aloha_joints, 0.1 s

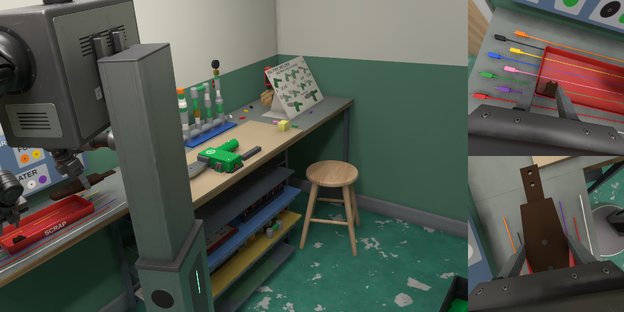R joints 1 11 -1 97 -11 -105 128, 391 -359 103, -13 -23 -96, -89 46 0, 79. L joints 43 3 -90 75 -26 -56 93, 480 -70 94, 46 -21 -86, -42 -91 0, 40. Torso joints 944. Base. Camera -544 851 797, 24 -88 -41, -97 -23 -8
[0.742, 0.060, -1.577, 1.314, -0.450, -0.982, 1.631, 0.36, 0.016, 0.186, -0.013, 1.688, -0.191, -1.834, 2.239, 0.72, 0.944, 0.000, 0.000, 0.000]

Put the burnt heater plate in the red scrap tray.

[0.730, 0.213, -1.521, 1.508, -0.498, -1.060, 1.688, 0.36, 0.119, 0.149, -0.155, 1.602, -0.174, -1.859, 2.357, 0.63, 0.945, 0.000, 0.000, 0.000]
